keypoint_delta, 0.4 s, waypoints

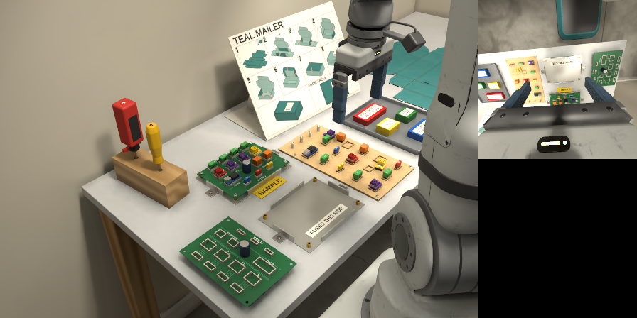R 203 424 737, 0 100 0, -71 0 -70, 110. Base. Camera 715, -2 59 81, 100 4 0

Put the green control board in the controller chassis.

R495520500476501466524501533
